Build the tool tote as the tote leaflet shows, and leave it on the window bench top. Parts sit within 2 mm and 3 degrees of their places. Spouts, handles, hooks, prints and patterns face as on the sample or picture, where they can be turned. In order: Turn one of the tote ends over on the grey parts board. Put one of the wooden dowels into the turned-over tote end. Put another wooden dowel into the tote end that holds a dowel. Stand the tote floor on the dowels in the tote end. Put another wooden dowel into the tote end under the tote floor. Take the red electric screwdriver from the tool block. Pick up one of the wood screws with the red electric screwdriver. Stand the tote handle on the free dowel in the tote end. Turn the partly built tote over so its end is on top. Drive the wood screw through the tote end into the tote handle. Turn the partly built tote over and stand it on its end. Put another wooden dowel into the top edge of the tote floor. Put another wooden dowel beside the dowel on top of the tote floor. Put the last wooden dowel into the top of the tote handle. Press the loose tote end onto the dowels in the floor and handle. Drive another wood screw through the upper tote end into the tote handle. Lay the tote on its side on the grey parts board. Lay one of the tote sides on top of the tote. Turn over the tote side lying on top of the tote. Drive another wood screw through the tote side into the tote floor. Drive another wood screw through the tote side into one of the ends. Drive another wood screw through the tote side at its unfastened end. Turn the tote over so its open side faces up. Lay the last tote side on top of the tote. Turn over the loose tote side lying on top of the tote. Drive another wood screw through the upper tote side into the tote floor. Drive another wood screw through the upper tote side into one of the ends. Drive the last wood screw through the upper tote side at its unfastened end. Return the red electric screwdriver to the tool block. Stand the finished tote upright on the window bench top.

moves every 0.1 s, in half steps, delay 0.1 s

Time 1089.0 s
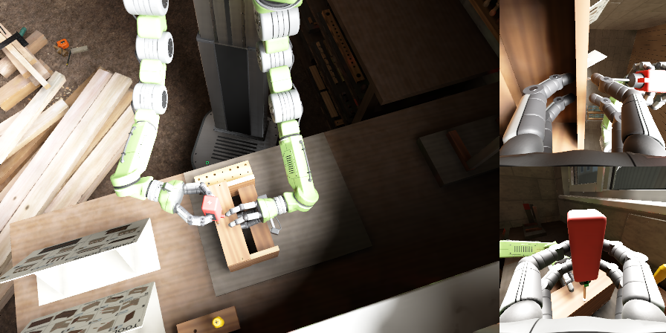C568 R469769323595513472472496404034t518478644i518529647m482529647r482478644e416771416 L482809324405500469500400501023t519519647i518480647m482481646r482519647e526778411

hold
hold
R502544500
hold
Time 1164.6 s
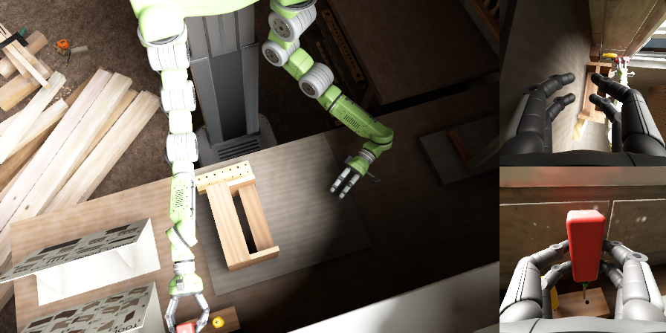C568 R455788243512516402401499488034t519478645i518528647m482528647r482478644e441788381 L573827353436524427484403482023t519519647i518480646m482481646r482519647e555792447

R492508506
R492510506
R494514504
R496518504
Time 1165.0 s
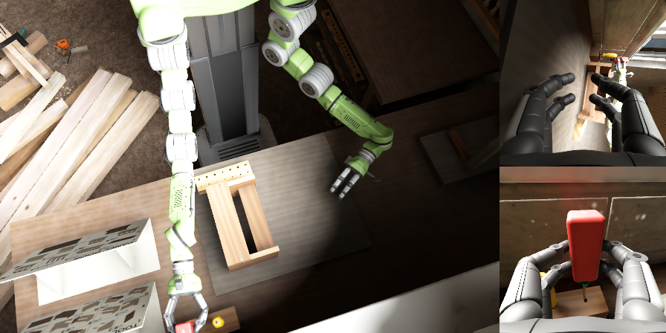C568 R454790243512516402401499488034t519478645i518528647m482528647r482478644e441789381 L573827353436524427484403482023t519519647i518480646m482481646r482519647e555792447

R498522504
R498530504
R500538502
R500554502
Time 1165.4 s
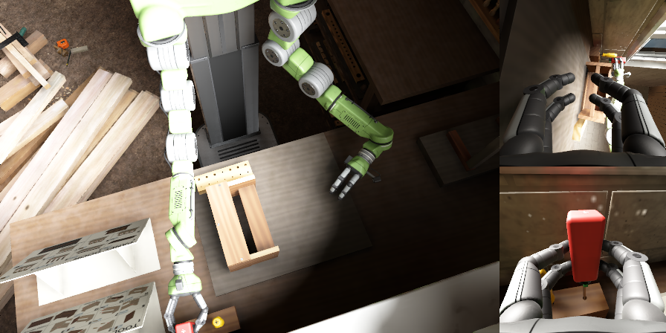C568 R453793243512515402401499488034t519478645i518528647m482528647r482478644e441791382 L573827353436524427484403482023t519519647i518480647m482481646r482519647e555792447

R500572502
R500584500i500445464r500548470
R500532494
R498512504
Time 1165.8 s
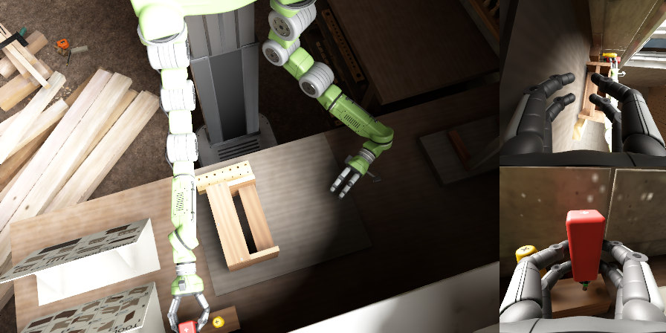C568 R453804243512516402401498488035t519478645i518528647m482528647r482478644e441793382 L573828353436524427484403482023t519519647i518480646m482481646r482519647e556792447

R498502508
hold
hold
R500500500
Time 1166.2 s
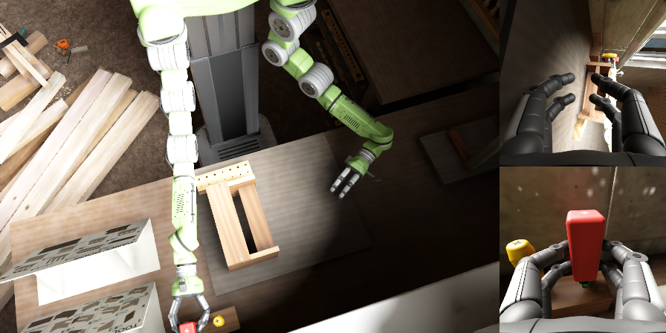C568 R453807243512516402401499488035t519477645i518528647m482528647r482478644e441793382 L573827353436524427484403482023t519519647i518480646m482481646r482519647e555792447

hold
R500498504t500535481i500447467m500448468r500547471 Lr500501500
R500500504t500518493i500470489m500471489r500525490 L492496502496504496500t500506500i500494500m500494500r500507500
Rt500499500i500500501m500499500r500501500 L482490498488508488500t500507500m500493500
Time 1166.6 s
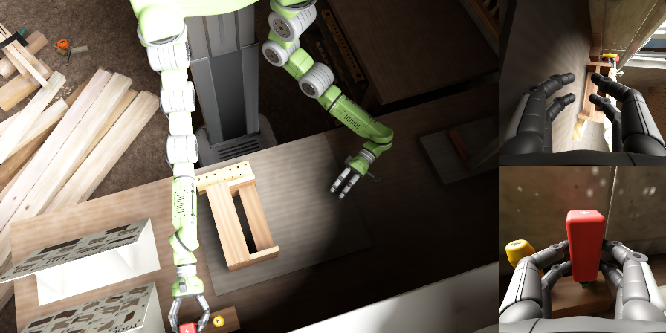C568 R453807243512516402401499488035t519477645i518528647m482528647r482478644e441793382 L573827353436524427484403482023t519519647i518480646m482481646r482519647e556792447

R498498502i500501500m500501500r500499500 L468486491476516474500m500494500r500506500
Rt500499500i500501500m500501500r500499500 L456482485463524459500i500497500
Rt500499500i500501500m500501500r500499500 L448484483451532451500
Rt500497500i500502500m500502500r500498500 L446486485443536447500
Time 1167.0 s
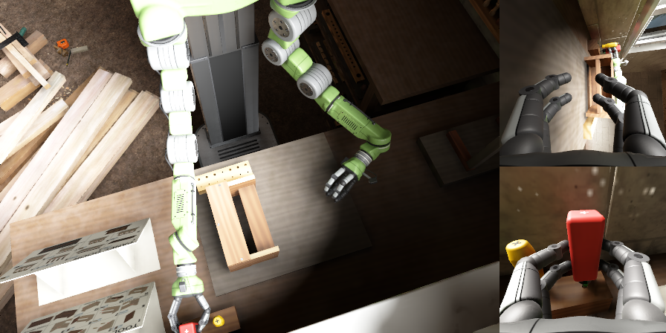C568 R453807243512516402401499488040t519475645i518531647m482531647r482475645e440793382 L567825351433524430466406501036t519526647i518475647m482474646r482526647e554793446

R500498506t500491501i500506499m500507500r500490501 L446486485439536447500
R498498512t500491501r500489501 L448488485437536449500
R496498528i500504499m500503499r500492501 L448492485435536449500
R493498546i500501500 L450494483433534451500
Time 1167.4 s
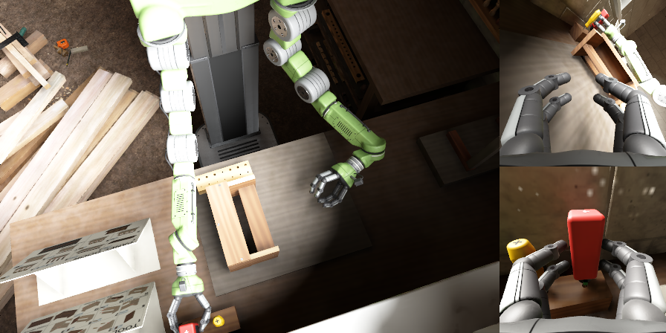C568 R453807244512516402401499488049t519469646i518534647m482534647r482470645e440794383 L556823348425523437442431543037t519526647i518474647m482474646r482526647e552795443

R493498560m500499500 L450496483433534453500
R491494566t500499500 L450498485431534455500
R485480566498502500500 L450500485429534455500
R477460560498504500500e493524552 L450500485429534457500e498504486
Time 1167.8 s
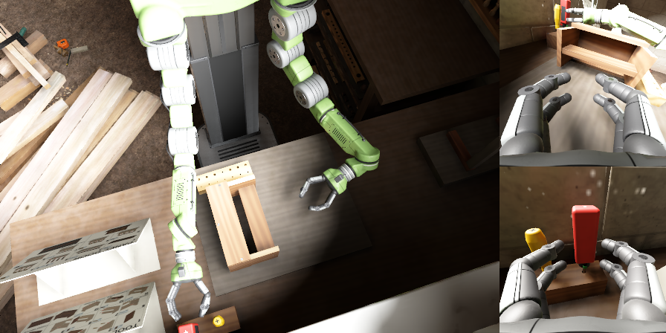C568 R451806255512516402401499488055t519465646i518536647m482536647r482465646e439800394 L544822344418522447445491583037t519526647i518474647m482474646r482526647e551798439

R467434551500508500500 L452500483429534459500
R455410545500510500500 L452502483429534459500
R445396543500514500500 L452500483427534461500
R437396543500516500500 L452502485425534463500
